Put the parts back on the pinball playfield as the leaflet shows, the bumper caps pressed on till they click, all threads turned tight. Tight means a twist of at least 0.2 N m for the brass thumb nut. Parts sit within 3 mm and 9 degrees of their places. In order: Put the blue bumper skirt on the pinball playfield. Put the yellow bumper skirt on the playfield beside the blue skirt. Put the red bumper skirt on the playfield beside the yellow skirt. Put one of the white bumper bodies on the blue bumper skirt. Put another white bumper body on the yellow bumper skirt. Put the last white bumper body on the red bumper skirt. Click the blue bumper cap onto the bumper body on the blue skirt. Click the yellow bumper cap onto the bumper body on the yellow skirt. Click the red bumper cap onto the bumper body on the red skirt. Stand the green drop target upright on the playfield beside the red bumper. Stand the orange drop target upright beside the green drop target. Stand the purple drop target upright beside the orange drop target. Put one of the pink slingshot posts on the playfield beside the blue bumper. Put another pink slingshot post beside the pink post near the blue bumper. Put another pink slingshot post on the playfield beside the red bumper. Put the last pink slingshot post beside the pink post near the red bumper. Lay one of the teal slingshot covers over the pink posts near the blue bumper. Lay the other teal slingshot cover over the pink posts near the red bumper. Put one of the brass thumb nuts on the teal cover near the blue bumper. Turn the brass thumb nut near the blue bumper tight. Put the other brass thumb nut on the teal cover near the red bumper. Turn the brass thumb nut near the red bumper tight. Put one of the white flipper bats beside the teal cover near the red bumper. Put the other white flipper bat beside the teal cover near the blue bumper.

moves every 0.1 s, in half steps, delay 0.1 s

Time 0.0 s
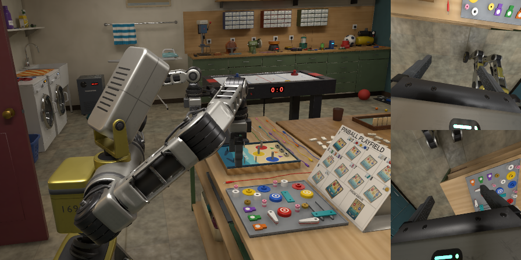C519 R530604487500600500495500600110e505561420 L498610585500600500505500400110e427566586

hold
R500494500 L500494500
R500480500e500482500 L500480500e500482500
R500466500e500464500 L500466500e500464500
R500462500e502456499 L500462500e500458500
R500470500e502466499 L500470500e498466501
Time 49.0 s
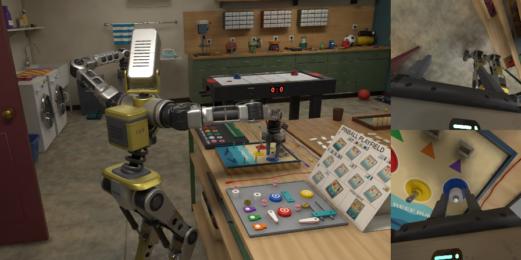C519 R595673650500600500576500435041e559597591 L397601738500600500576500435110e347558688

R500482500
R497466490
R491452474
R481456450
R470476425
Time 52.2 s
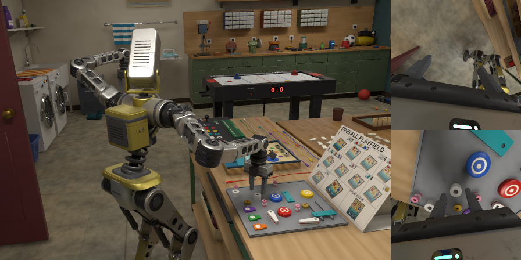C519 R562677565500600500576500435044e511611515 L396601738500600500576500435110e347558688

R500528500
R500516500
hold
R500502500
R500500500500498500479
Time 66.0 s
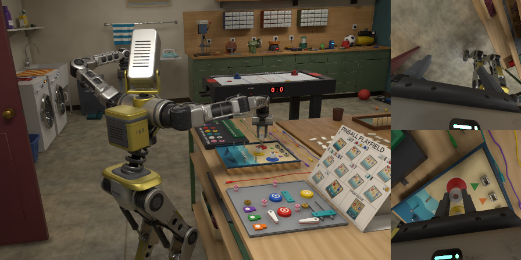C519 R588662692504598518598500482029e549598622 L396601738500600500576500435110e347558688

R500508500
R501516502
R501520502
R500522500
R497534500
R500546500
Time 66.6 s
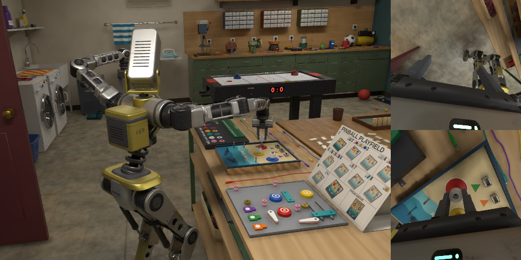C519 R589665693503598518598500482029e548600623 L396601738500600500576500435110e347558688

R501534502
R500516500
hold
hold
hold
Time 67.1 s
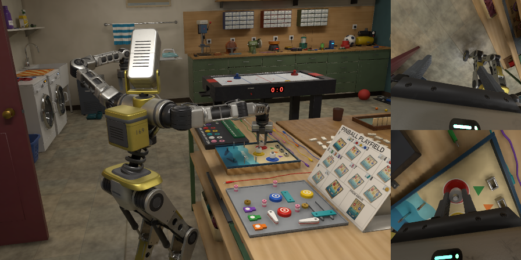C519 R588672693504598518598500482029e547604624 L396601738500600500576500435110e347558688

R500502500500500500513
hold
hold
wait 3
R500492500
R500482500
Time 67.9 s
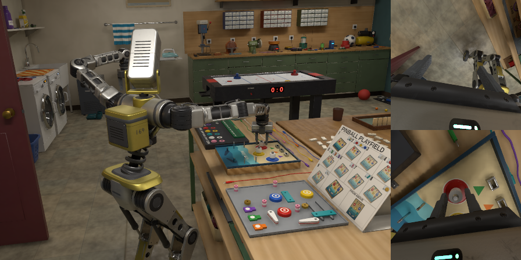C519 R588673692504598518598500482042e547604624 L397601738500600500576500435110e347558688

R501464489500502500500
R499448472498504501500
R498450446497510500500
R496468419496514501500e537448408
R495490399497518503505e534460392
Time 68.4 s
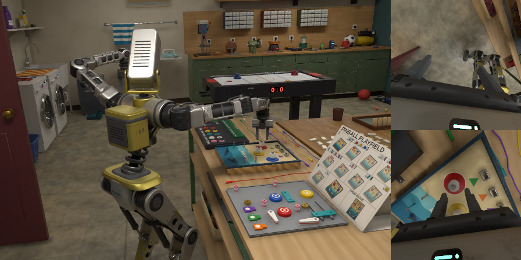C519 R588663686504598517598499478042e553596615 L396601738500600500576500435110e347558688

R492502393497518503500
R492508393494518502504
R492510396494518502500
R494512395495518504504
R494510395495516504500
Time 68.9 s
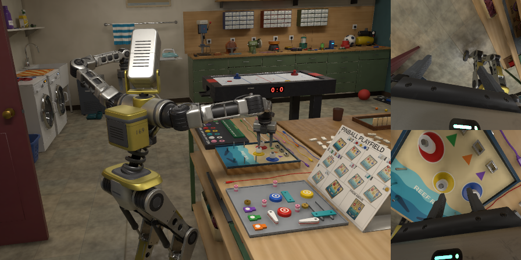C519 R587663658506599512592499462051e559589586 L396601738500600500576500435110e347558688

R494510395494516502505
R493510397496518501500
R493510397497518503504
R494510395495518504500
R494510395495518504504
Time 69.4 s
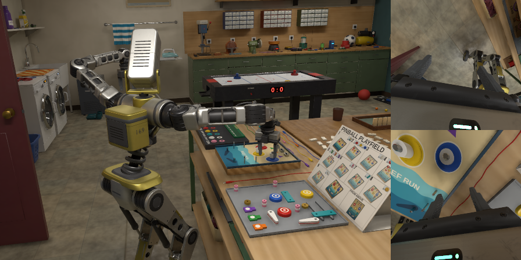C519 R585665630505599508585500447064e556592561 L396601738500600500576500435110e347558688

R494508395495518504500
R494508395497518503500
R494510395496518501500
R495510396495518504500
R493510397495518504500
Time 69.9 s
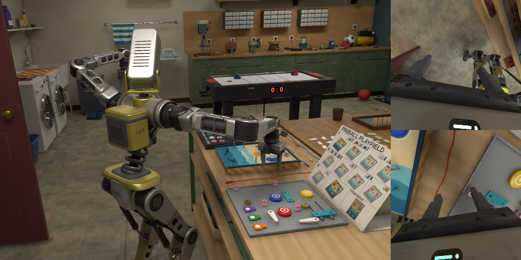C519 R583668601504600505574500433068e544600538 L396601738500600500576500435110e347558688

R494510395497518503503
R492510396497518503500
R495510402495516504500e448522461
R495514412495514504500e451522468
R495520433497512503500
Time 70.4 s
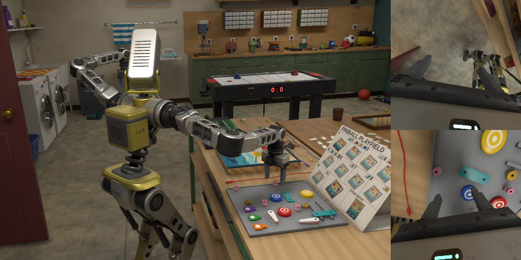C519 R581671573501600501562500422071e528607524 L396601738500600500576500435110e347558688

R497524463498510501500
R498518486
R500508497
hold
hold
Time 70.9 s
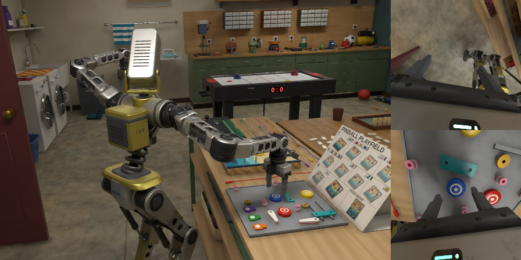C519 R581675563500600500557500418071e524609521 L397601738500600500576500435110e347558688

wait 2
R500500500
R500502500
R500510500
R500522500
R500536500
R500544500
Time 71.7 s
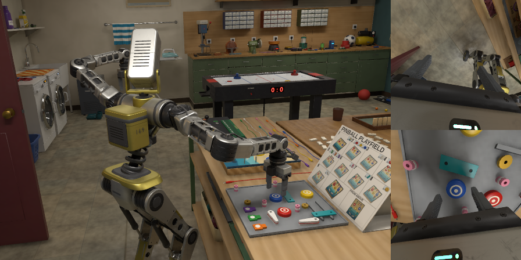C519 R581677563500600500557500418071e524609521 L396601738500600500576500435110e347558688

R500534500
R500518500
R500506500
hold
hold
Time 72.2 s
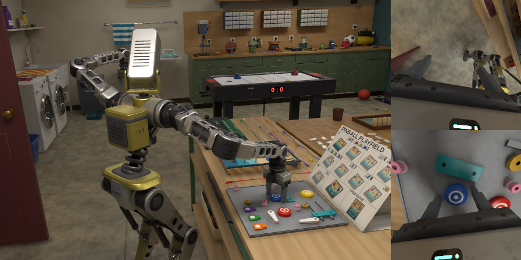C519 R581685563500600500557500418071e526608522 L396601738500600500576500435110e347558688

R500500500500500500473
hold
hold
hold
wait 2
R500488500
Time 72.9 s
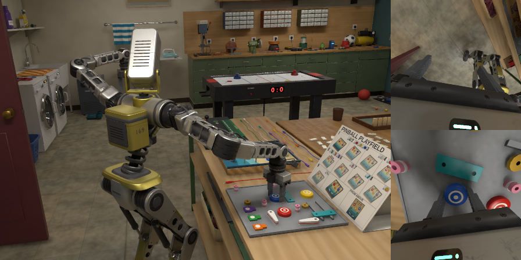C519 R581685563500600500557500418052e526608522 L396601738500600500576500435110e347558688

R501474507e495504497
R505464530e508504506
R510458557
R514464583500500500500
R517472599
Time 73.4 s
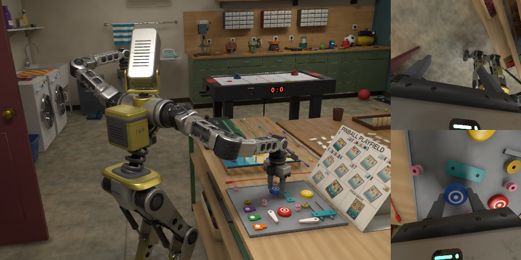C519 R582677570500600500557500418052e528608524 L396601738500600500576500435110e346558688

R518478603
R516478605
R516478605
R518478603
R518478603
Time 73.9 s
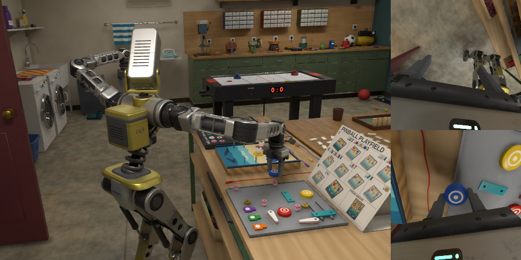C519 R586671597500600500557500418052e546599540 L397601738500600500576500435110e346558688

R516478605
R516476605
R518478603
R518478603
R516478602500500500500
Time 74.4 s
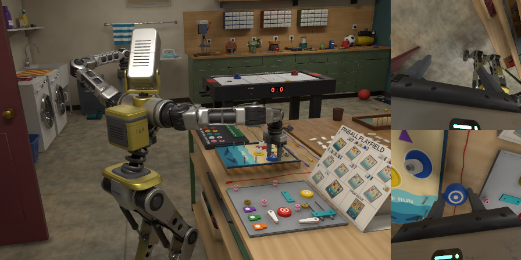C519 R591665626500600500557500418052e557592565 L396601738500600500576500435110e346558688

R517482596
R515490585
R510504555
R505514527
R502512509
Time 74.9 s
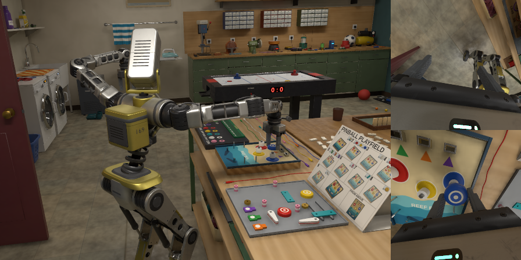C519 R595662649500600499557500418052e559592589 L396601738500600500576500435110e346558688

hold
hold
hold
hold
R501508502
R501516502
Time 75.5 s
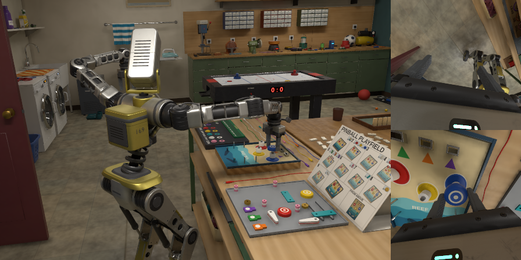C519 R595663650500600500557500418052e559592590 L397601738500600500576500435110e346558688

R500520500
R500518497
R500514500
R500510500
hold
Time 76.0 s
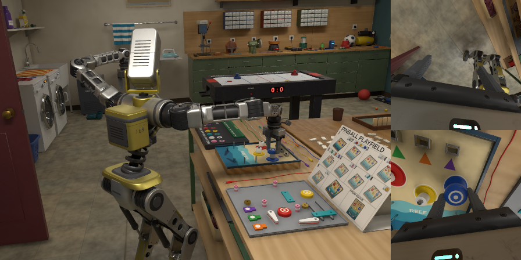C519 R595668650500600500557500418052e559594591 L396601738500600500576500435110e346558688

hold
hold
R500508500
R500516500
R500524500
R500532500
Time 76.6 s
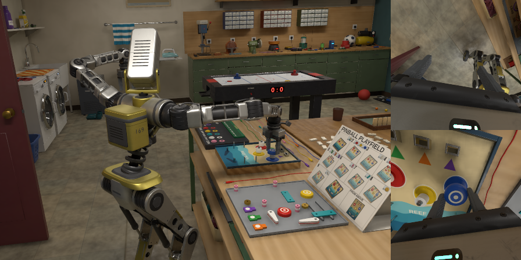C519 R595668650500600500557500417052e559595591 L396601738500600500576500435110e346558688

hold
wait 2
R502522499
R502514499
R502504499
R502498499
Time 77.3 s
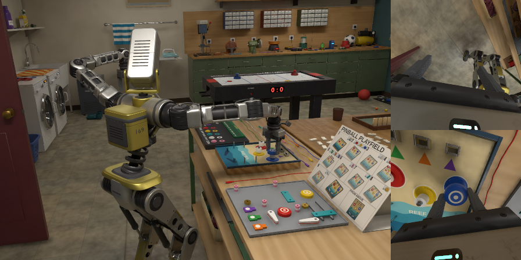C519 R595669650500600500557500418052e559595591 L396601738500600500576500435110e346558688

R500496500
hold
hold
R500496500500500500513
hold
hold
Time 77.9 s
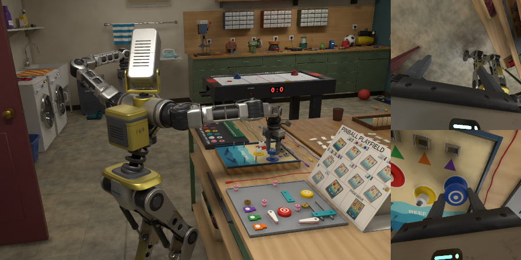C519 R595669650500600500557500418052e559595591 L397601738500600500576500435110e347558688

hold
R502494499
R500484497
R503472485
R508464464
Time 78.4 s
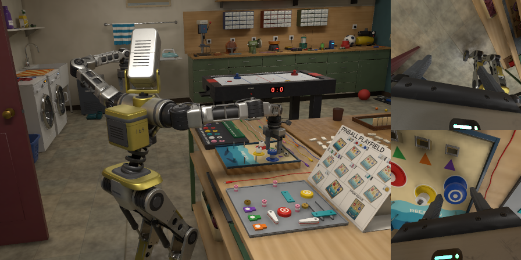C519 R595666650500600500557500418065e559594590 L397601738500600500576500435110e347558688

R516472436
R521492414
R524508403500500500503
R526514401
R524516403
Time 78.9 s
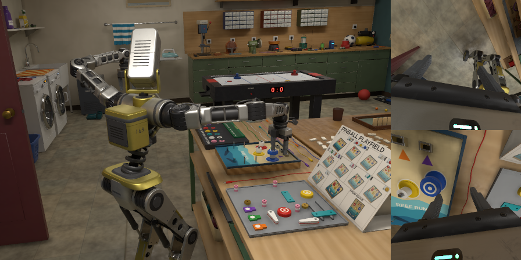C519 R600662632500600500556500417068e559592574 L397601738500600500576500435110e346558688

R523516401
R525516400
R525516400
R526514401500500500503
R524514403
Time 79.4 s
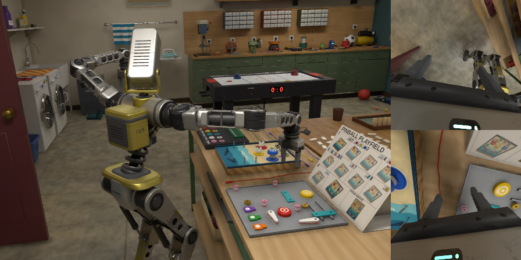C519 R606666605500600500557500417068e555596557 L396601738500600500576500435110e346558688

R523516401
R525516400
R524518405
R522520418
R516522439
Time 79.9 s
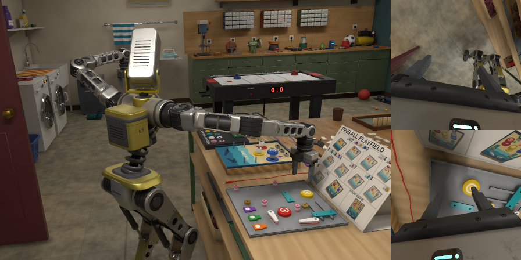C519 R613670578500600501557501418071e550598547 L396601738500600500576500435110e346558688

R508524467
R502518487
R500508497
hold
hold
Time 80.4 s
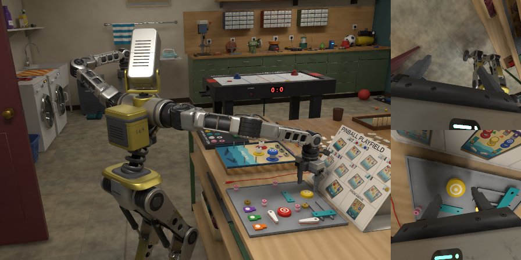C519 R615675569500600500557500418071e550599547 L396601738500600500576500435110e346558688

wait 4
R500502503
hold
hold
hold
R500510500
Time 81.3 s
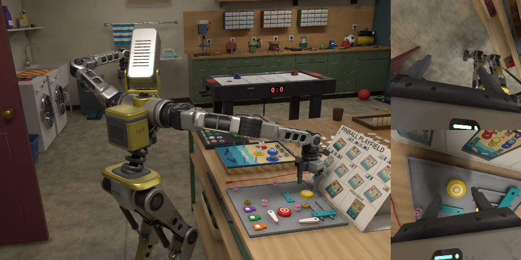C519 R615675570500600500557500418071e550599547 L396601738500600500576500435110e346558688

R502522499
R502536499498500501500
R502542499
R498534501
R499520498
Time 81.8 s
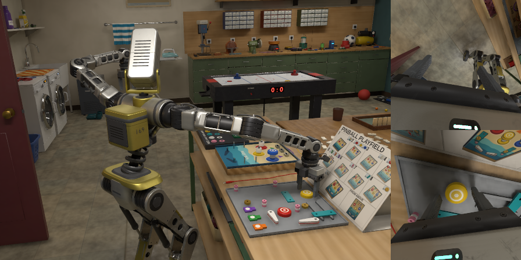C519 R615683570499600500557500418071e551601550 L397601738500600500576500435110e346558688

R500508500
hold
hold
R500500500500500500473
hold
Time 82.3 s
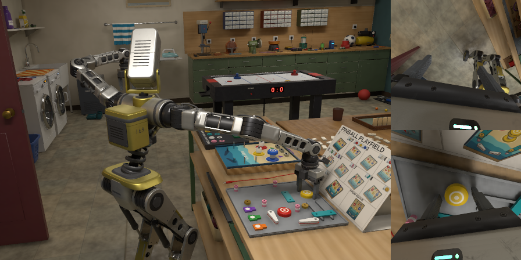C519 R615685570500600500557500418071e552602551 L396601738500600500576500435110e346558688

hold
hold
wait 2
R498488501
R498474507
R489466530
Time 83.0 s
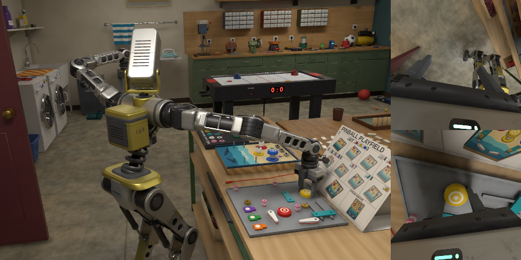C519 R615683570500600500557500418052e552601550 L397601738500600500576500435110e346558688

R480462557
R473466579
R469472593
R466474598
R466474598
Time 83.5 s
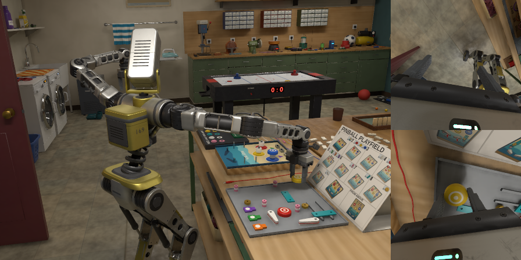C519 R609674589500600499557500418052e551599549 L396601738500600500576500435110e346558688

R466472598
R466474598e517484541 Le500500500
R467474597
R467474597
R466474598
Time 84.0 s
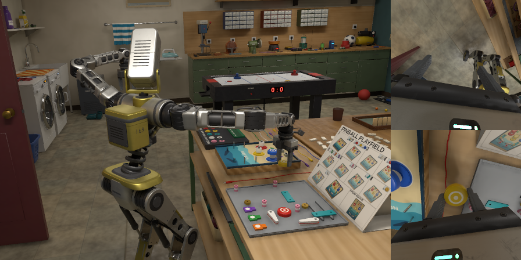C519 R600667615500600499557500417052e555596559 L396601738500600500576500435110e347558688

R466474598
R467474597
R467474597
R467474597
R466474598
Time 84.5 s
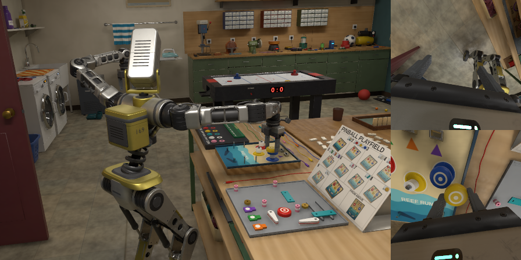C519 R590660642500600500557500418052e559593576 L397601738500600500576500435110e346558688

R464478597e497484582
R466488595
R472510584
R480532565
R487538537
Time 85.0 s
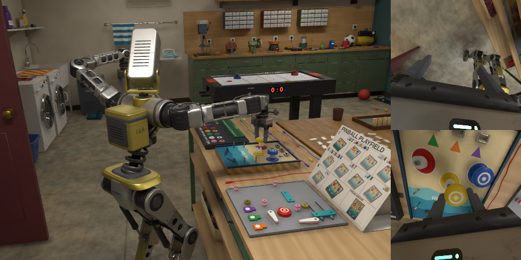C519 R582658666500600499557500418052e558591598 L396601738500600500576500435110e347558688

R495530512
R500516503
R500506500
hold
hold
hold
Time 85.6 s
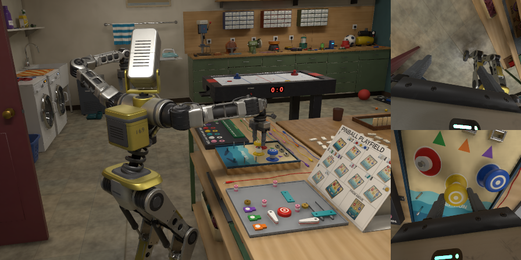C519 R581664670500600500557500418052e557595603 L396601738500600500576500435110e347558688

hold
hold
R502498499
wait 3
R502508499
R502516499
R502518499
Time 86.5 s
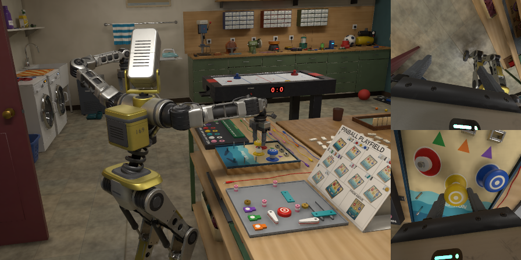C519 R581664669500600500557500418052e557595603 L396601738500600500576500435110e347558688

R500518500
R500514500
R500510500
R500506500
hold
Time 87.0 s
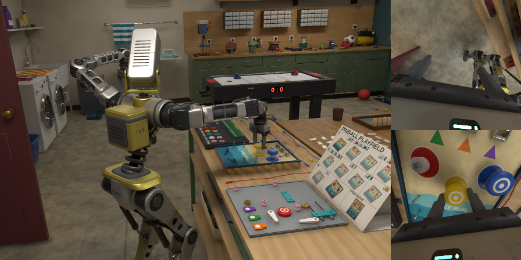C519 R581668669499600500557500418052e557597604 L396601738500600500576500435110e346558688

hold
R502508499
R502516499
R502522499
R502528499
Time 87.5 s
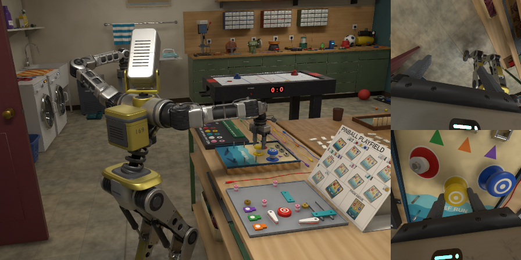C519 R581669670500600500557500418052e557597604 L396601738500600500576500435110e347558688

R500528497
hold
hold
R500520497
R500512497
R500504497
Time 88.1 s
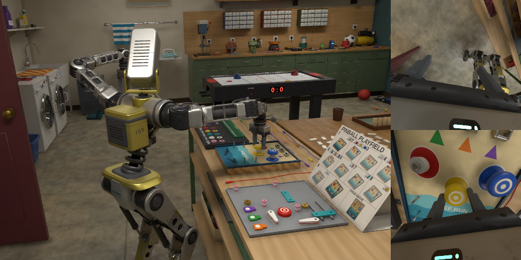C519 R581669670500600500557500418052e557597604 L396601738500600500576500435110e346558688

R502498499
R502496499
hold
hold
R502496499500500500513
hold
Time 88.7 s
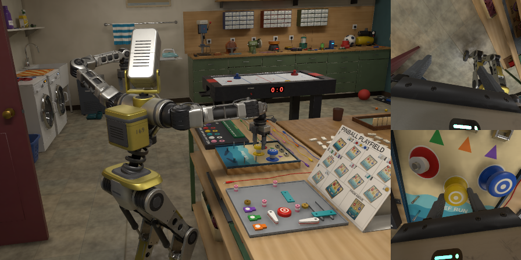C519 R581669670500600500557500418052e557597604 L397601738500600500576500435110e347558688

hold
hold
R500494500
R499482498
R498470483
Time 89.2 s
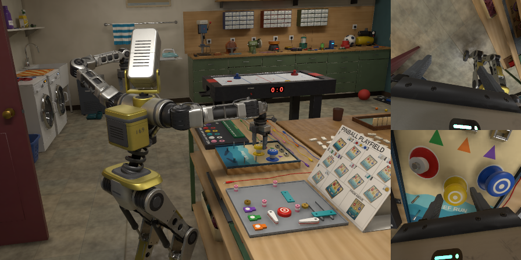C519 R581668669500600500557500418065e557597603 L397601738500600500576500435110e347558688

R500462457
R504470428502500499500
R503490408502500496500
R501506397502500496500
R501510394503500497500
